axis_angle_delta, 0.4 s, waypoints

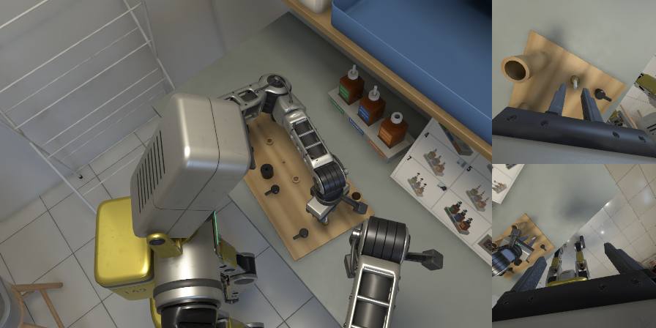R 379 -138 1209, 0 0 -100, 0 -100 0, 110. L 365 108 919, 0 0 -100, -79 -61 0, 29. Base. Camera 242 -325 2049, -6 48 -88, 98 -12 -13

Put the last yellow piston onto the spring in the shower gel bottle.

right position: 0.0 0.0 0.0
left position: -0.2 -0.2 -3.3; rotation: 0.00 0.00 -1.00 0.5
